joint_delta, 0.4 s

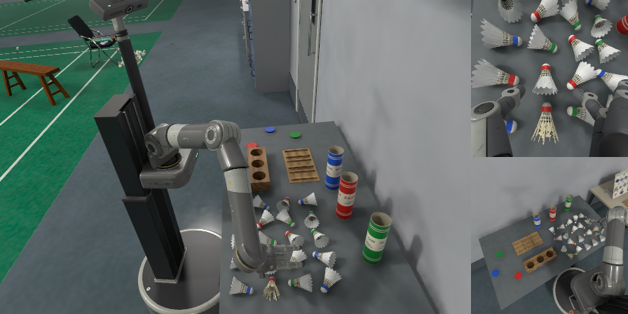R joints 28 64 -34 81 -93 -93 118, 514 -336 89, 15 53 -83, 98 6 21, 92, tips 0 -59 176, 30 123 158, 0 56 178, -30 123 159. Torso joints 776. Base. Camera 580 -1068 1133, -16 79 -59, 99 12 -9

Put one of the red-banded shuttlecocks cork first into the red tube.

R502545507482509529472469t500516499i500502499m500482500r500503497 B500500500
